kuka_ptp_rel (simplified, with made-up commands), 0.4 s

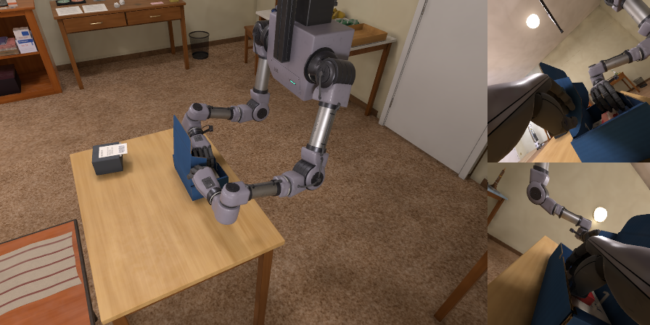R joints 2 -4 105 67 -93 -73, 404 -24 804, 4 56 -83, 6 83 56, 16, tips 16 35 123, 22 65 125, 5 65 125, -12 66 121, -32 66 109. L joints 16 16 87 105 -85 -77, 489 115 880, 9 -79 -60, -6 60 -80, 12, tips 15 -33 124, 22 -60 125, 5 -60 124, -12 -62 122, -31 -62 110. Torso joints 422. Base. Camera 763 985 1702, -35 -68 -64, -89 45 2

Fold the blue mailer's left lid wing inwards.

R: PTP_REL {A1 0.02, A2 -0.12, A3 -0.04, A4 -0.09, A5 -0.01, A6 -0.03}
R: GRIP(43.1)
R: SET_thumb({thumb_x -1.2, thumb_y -5.5, thumb_z -1.3})
L: PTP_REL {A1 0.69, A2 1.76, A3 -0.09, A4 0.50, A5 -0.13, A6 0.64}
L: GRIP(15.9)
L: SET_index({index_x 0.2, index_y -1.7, index_z -0.2})
L: SET_middle({middle_x 0.0, middle_y -1.0, middle_z 0.9})
